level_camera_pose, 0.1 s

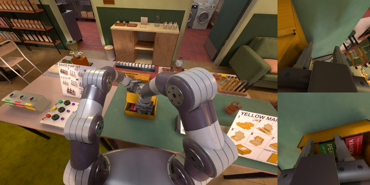R 35 600 346, 0 100 2, -96 0 28, 52. L 16 601 546, 61 77 18, 27 -42 87, 52. Base. Head 0 49. Camera 683, 0 75 66, 100 0 0
R509650337500600502404500528052 L504650387561577518527458587052 B500500500 E500500

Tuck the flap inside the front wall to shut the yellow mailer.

R509652337500600501404500529052 L504647387561577518527458587054
